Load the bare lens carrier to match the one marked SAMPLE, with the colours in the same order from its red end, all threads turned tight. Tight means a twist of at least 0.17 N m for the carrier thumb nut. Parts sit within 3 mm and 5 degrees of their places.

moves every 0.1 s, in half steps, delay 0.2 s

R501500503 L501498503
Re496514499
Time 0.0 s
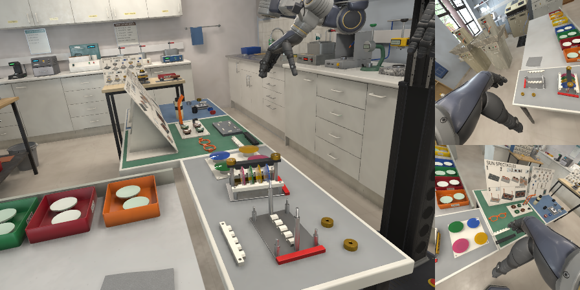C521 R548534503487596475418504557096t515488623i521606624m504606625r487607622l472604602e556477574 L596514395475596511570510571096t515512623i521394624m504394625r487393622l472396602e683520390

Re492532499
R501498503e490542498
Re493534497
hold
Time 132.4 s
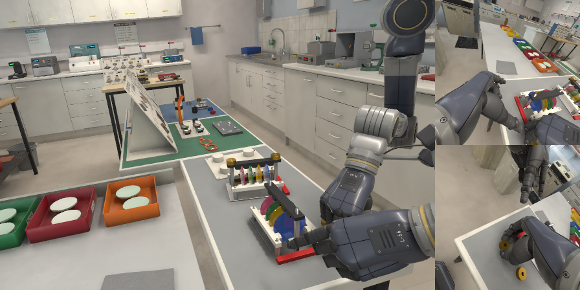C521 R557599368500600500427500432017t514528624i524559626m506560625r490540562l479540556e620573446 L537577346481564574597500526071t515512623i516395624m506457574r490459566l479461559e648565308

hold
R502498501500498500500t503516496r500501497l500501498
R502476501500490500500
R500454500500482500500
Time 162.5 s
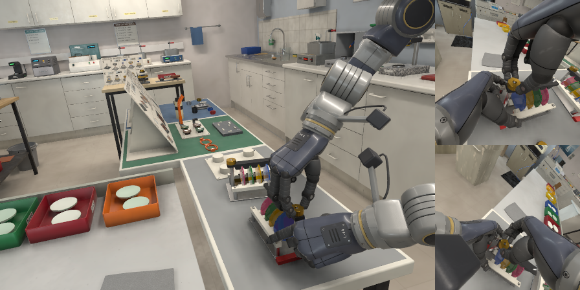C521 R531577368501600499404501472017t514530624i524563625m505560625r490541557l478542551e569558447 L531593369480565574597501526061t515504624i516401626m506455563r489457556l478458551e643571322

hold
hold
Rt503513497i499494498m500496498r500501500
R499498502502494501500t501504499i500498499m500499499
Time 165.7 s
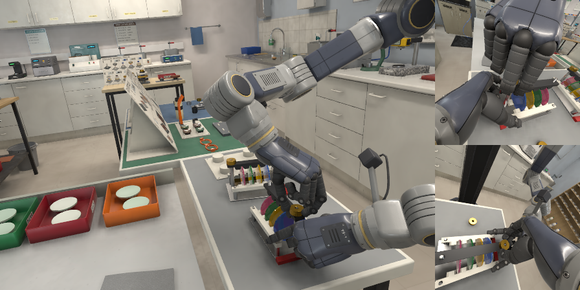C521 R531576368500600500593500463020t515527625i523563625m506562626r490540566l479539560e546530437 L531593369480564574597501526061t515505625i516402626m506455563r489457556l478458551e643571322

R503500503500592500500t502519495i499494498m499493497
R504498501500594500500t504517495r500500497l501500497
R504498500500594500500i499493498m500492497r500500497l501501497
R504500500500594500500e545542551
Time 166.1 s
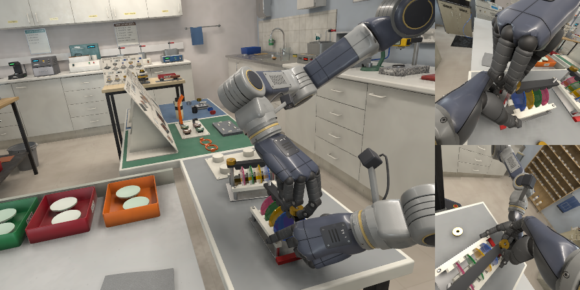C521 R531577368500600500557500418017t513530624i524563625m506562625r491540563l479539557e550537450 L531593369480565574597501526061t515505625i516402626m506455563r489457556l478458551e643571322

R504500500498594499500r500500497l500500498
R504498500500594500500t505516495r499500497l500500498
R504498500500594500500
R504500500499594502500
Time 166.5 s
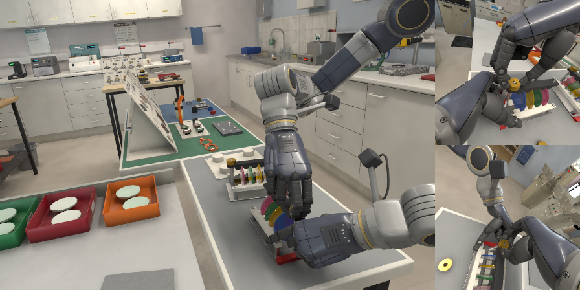C521 R531577368501600500480500402017t514530624i524563625m507561625r490540559l479540554e562549461 L531593369480565574597501526061t515505625i516402626m506455563r489457556l478458551e643571322

R503500499500594500500m499493497r500501498l500501498
R503498497502594501500
R503498497502596501500e497510439
R501498498502596501500
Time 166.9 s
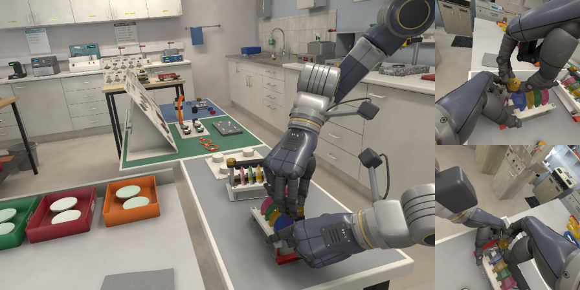C521 R531577368501600500420500440017t515530624i524563625m506561625r490541557l479541552e568556455 L531593369480565574597501526061t515505625i516402626m506455563r489457556l478458551e643571322

R501498498502594501500r500502499l500501499
R501498498501588503500
R501498498501556503500e487488450
hold
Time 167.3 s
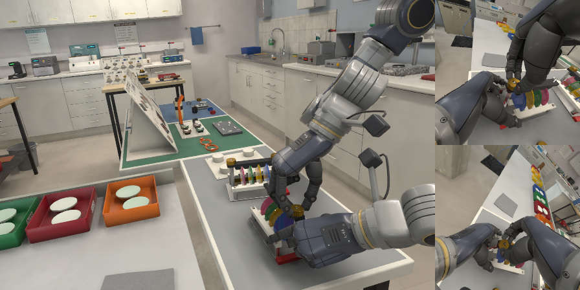C521 R531577368501600499400501506017t514530624i524563625m506560625r490542556l478542551e567556439 L531593369480565574597501526061t515504625i516402626m506455563r489457556l478458551e643571322

hold
hold
Rt502509498i499496499m500497499
R498498499502492501500t499500500i500499500m500499500
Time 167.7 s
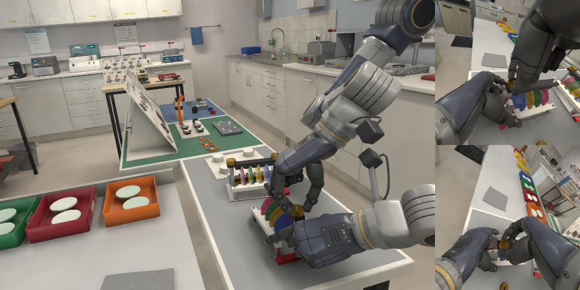C521 R531577368500600499401500515017t514530624i524563625m506560625r490542556l478542551e566555437 L531593369480565574597501526061t515504625i516402626m506455563r489457556l478458551e643571322

R498500499502460501500t500499500i500502500m500502500
R498500499500424500500t500498500i500503500m500503500
R502500501500408500500i500504500m500503500e512506577
R502498501500404500500i500502500
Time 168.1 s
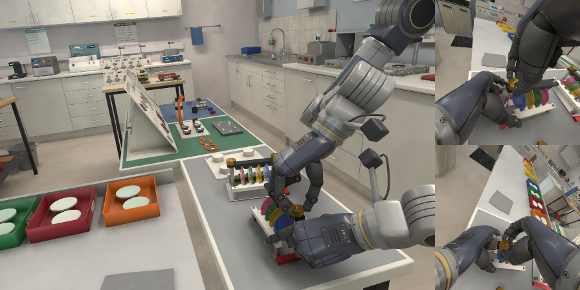C521 R531577368500600500401500484022t514526625i524564625m506562625r490542556l478542551e567557444 L531593369480564574597501526061t515505625i516402626m506455563r489457556l478458551e643571322

R502498501500404500500
R502498501499404502500e490478556
R502500501499406502500
R502500501500406500500
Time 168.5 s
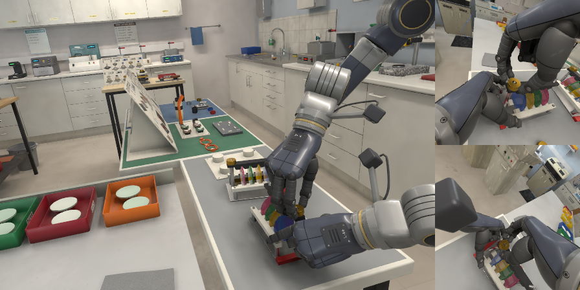C521 R531577368500600500437500422024t514526625i524566625m506564625r490542556l478542551e566554458 L531593369480564574597501526061t515505625i516402626m506455563r489457556l478458551e643571322

R502498501498404499500
R502498501498404499500t501500500m500502500r500500503l500499503
R502498501500404500500r500499504
R502498501500406500500m500502500r500498507l501498506
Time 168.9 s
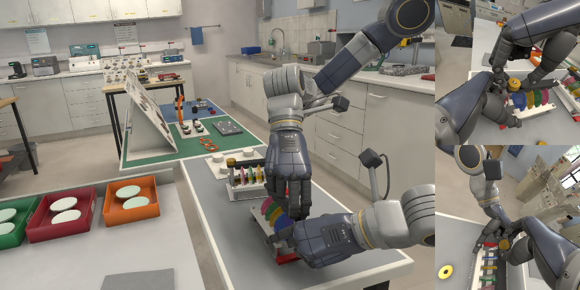C521 R531577368500600500495500400024t514526625i524566625m506564625r490542556l478542551e561548461 L531593369480565574597501526061t515505625i516402626m506455563r489457556l478458551e643571322

R504498500501406498500r500499504l500499503
R504498500500406500500t500501500r500500504
R502498501498406499500i500501500r500500502l500500502e463446422
R502498501500412500500r500500502
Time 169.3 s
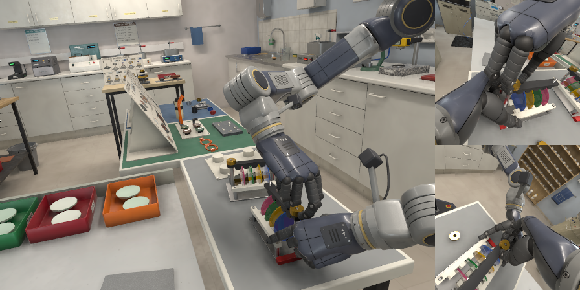C521 R531577368500600500563501422025t515526625i524566625m506566625r490541562l478540556e551539452 L531593369480565574597501526061t515505625i516402626m506455563r489457556l478458551e643571322

R502498501500446500500r500500502
R504498501500482500500l500500502
Rr500499501
Rl501500501
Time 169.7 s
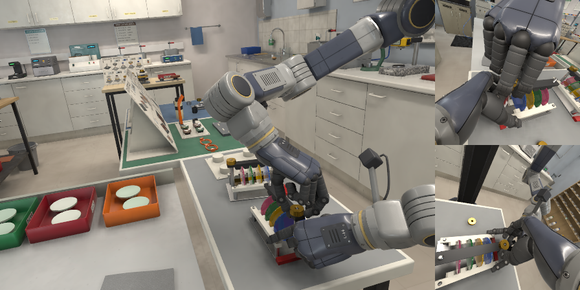C521 R531577368500600500593499463025t515527625i524567625m506566625r490541565l478540558e546529438 L531593369480564574597501526061t515505625i516402626m506455563r489457556l478458551e643570322

Ri500496500m501497500
Rt500501500i500495500m501496500
Ri500495500m500496500
Rt500503499i500499500m499500500
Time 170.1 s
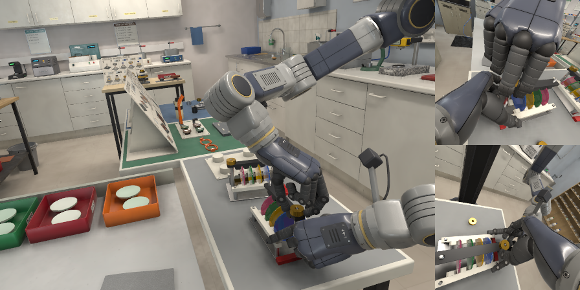C521 R531577368500600500593500464022t515527625i524564625m507564625r490540566l479540559e546529437 L531593369480564574597501526061t515505625i516402626m506455563r489457556l478458551e643570322

R501500503500508500500t501509498i499498499m500498499r500500499l500500499
R501500503500542500500t501515496i499496498m500496498r500500497l500500497
R502500501500576500500t502516496i499493498m500494498e518538571
R502498501500592500500r500500497
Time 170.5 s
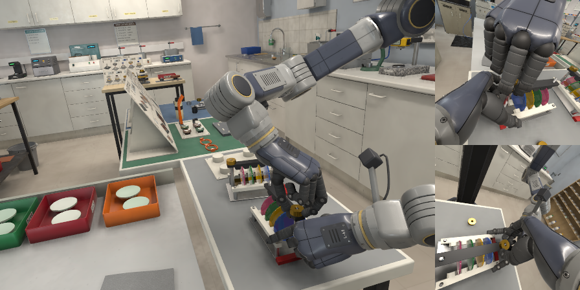C521 R531577368500600500587500451019t514529624i524563625m506563625r490540565l479540558e547532441 L531593369480564574597501525061t515505625i516402626m506455563r489457556l478458551e643570322

R502498501500594500500m500493498r500500497l501501498
R502500501500594500500l501501498
R502500501500594500500r500500497l500501498
R502500501500594500500e541534539
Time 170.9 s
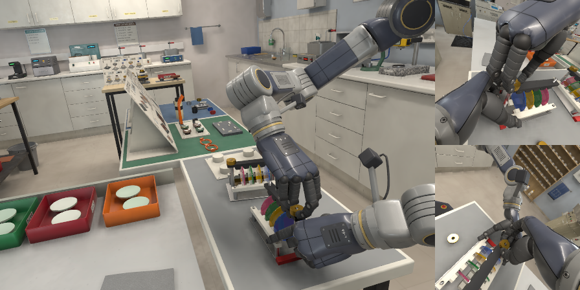C521 R531577368500600501542500409017t514530624i524563625m506563625r491540561l479540555e552539454 L531593369480565574597501526061t515505625i516402626m506455563r489457556l478458551e643571322

R502500501500594500500m499493497r500501497l500500498
R500500500500594500500
R500500500500594500500l500501498
R500500500500594500500r499501499
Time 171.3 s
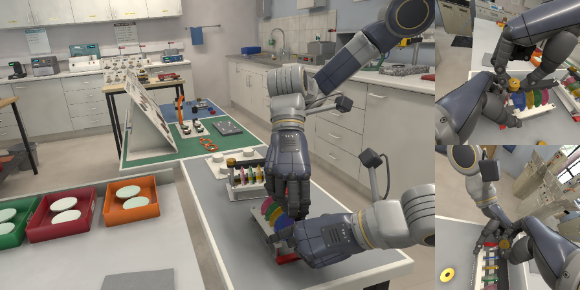C521 R531577368500600500463500407017t515530624i524562625m506562625r491541558l479541553e563550462 L531593369480565574597501526061t515505625i516402626m506455563r489457556l478458551e643571322

R499500502500596500500
R499500502502596501500
R499500502502596501500m500494498r500501499l500500499e487502427
R499500502502596501500
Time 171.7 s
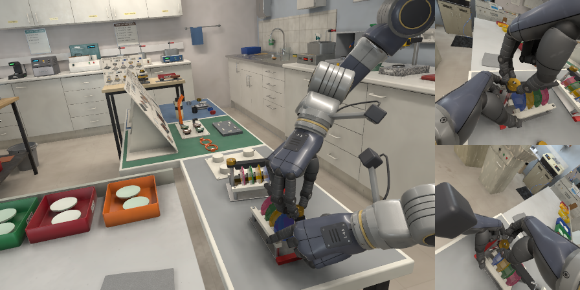C521 R531577368500600499411500455017t515530624i524562625m506562625r490541557l478542552e567556452 L531593369480565574597501526061t515505625i516402626m506455563r489457556l478458551e643571322

R499498502502588501500
R499498502503554499500
R499498502503520499500
hold
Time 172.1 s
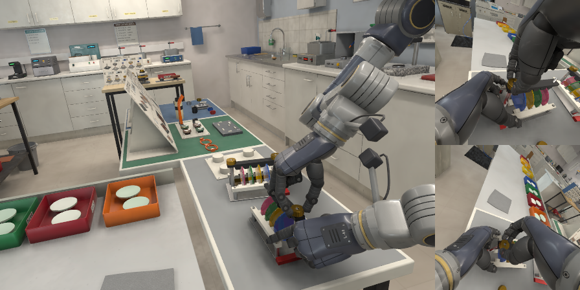C521 R531577368500600499401500513017t515530624i524562625m506562625r490542556l478542551e565555438 L531593369480564574597501526061t515505625i516402626m506455563r489457556l478458551e643571322

hold
R499500504t502511497i499495498m500496498r500501500
R499500504502492501500t501504499i500498499m500499499
R499498504502458501500t500499500i500501500m500501500r500499500e499498538
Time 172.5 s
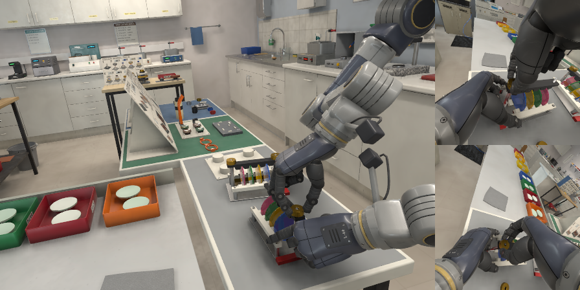C521 R531577368500600499401500515018t515529624i524562625m506562625r490542556l478542551e565555437 L531593369480564574597501526061t515505625i516402626m506455563r489457556l478458551e643571322

R499500502503424499500t500498500i500503500m500503500r500499500
R499500502503408499500t499498499i500504500m500504500
R501500503500404500500m500503500e505496577
R502500501500404500500
